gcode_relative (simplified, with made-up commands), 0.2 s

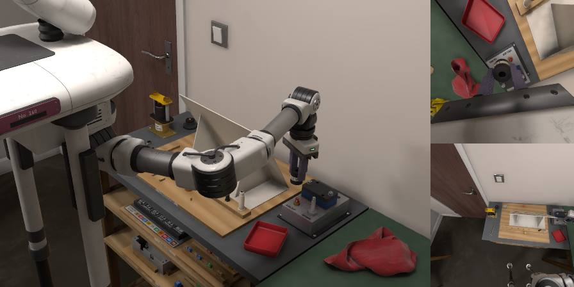R 681 -329 186, -1 1 -100, 37 93 0, 34. Base. Camera -409 -1055 1018, 63 60 -50, 69 -72 0

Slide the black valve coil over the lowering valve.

G91 G1 X16.8 Y-30.2 Z-17.5 A0.1 B-0.1 C0.5 S0.0
